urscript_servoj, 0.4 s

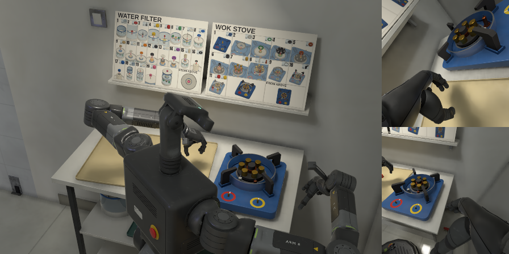R joints 81 52 -76 97 -76 60 -163, 477 -136 200, -35 36 -86, 83 55 -11, 96, tips 15 -12 123, 21 106 124, 4 106 125, -13 107 122, -28 104 102. L joints 104 95 -117 126 54 -48 30, 377 404 112, 4 15 -99, -98 20 -1, 47, tips 15 -16 124, 23 -78 126, 6 -78 125, -10 -41 66, -21 -39 59. Torso joints 301. Base. Camera -543 -887 1309, 48 68 -56, 82 -57 0
servoj([1.4135, 0.9043, -1.3280, 1.6852, -1.3256, 1.0474, -2.8459]) # right
rq_move(0) # right
set_thumb([0.015, -0.012, 0.123]) # right
set_index([0.021, 0.106, 0.124]) # right
set_middle([0.004, 0.106, 0.125]) # right
set_ring([-0.013, 0.107, 0.122]) # right
set_little([-0.028, 0.104, 0.102]) # right
servoj([1.8227, 1.6654, -2.0463, 2.2060, 0.9410, -0.8390, 0.5264]) # left
rq_move(130) # left
set_thumb([0.015, -0.016, 0.124]) # left
set_index([0.023, -0.078, 0.126]) # left
set_middle([0.006, -0.078, 0.125]) # left
set_ring([-0.010, -0.041, 0.066]) # left
set_little([-0.021, -0.039, 0.059]) # left
set_torso([0.301])
set_base([0.000, 0.000, 0.0000])

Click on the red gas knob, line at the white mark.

servoj([1.4172, 0.9046, -1.3271, 1.6866, -1.3255, 1.0503, -2.8435]) # right
servoj([1.8207, 1.8708, -2.0739, 1.9678, 1.3901, -0.6653, -0.0997]) # left
rq_move(131) # left
set_middle([0.006, -0.077, 0.125]) # left
set_little([-0.021, -0.039, 0.060]) # left
set_torso([0.300])
set_base([0.000, 0.000, -0.0001])
